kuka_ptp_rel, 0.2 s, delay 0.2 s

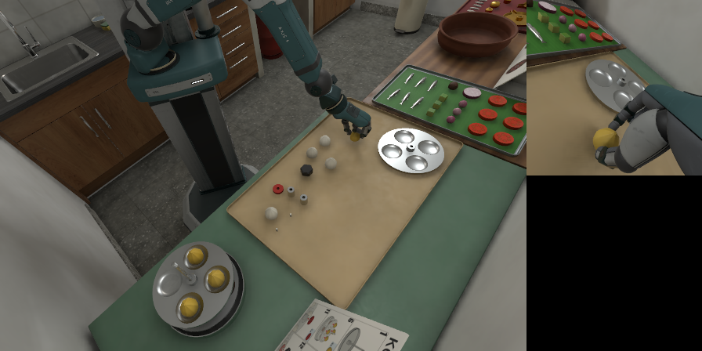R joints -60 58 94 -11 17, 353 556 43, -13 12 -98, 68 73 0, 15, tips 15 26 124, 16 68 125, 7 44 67. Torso joints 731. Camera 931 201 705, -61 3 -79, 23 96 -14

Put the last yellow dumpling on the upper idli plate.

PTP_REL {A1 3.38, A2 -2.77, A3 2.15, A4 0.47, A5 0.08}
GRIP(0.3)
SET_thumb({thumb_x -0.1, thumb_y 1.0, thumb_z -0.2})
SET_middle({middle_x 0.0, middle_y 0.0, middle_z -1.4})
